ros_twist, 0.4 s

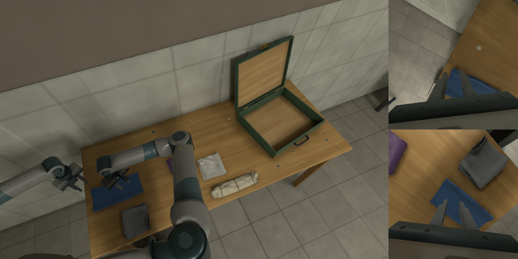R 510 -2 98, 0 1 -100, -53 85 1, 36. L 592 212 93, -2 0 -100, 60 -80 -1, 36. Base. Camera 37 -265 1168, 51 -17 -84, -36 -93 -4

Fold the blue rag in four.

right_twist: {linear: {x: -0.045, y: 0.111, z: -0.015}, angular: {x: 0.03, y: -0.09, z: -0.58}}
right_gripper: {position: 0.036}
left_twist: {linear: {x: -0.012, y: -0.009, z: -0.018}, angular: {x: 0.02, y: 0.02, z: -0.66}}
left_gripper: {position: 0.036}
cmd_vel: {linear: {x: 0.000, y: 0.000}, angular: {z: 0.000}}
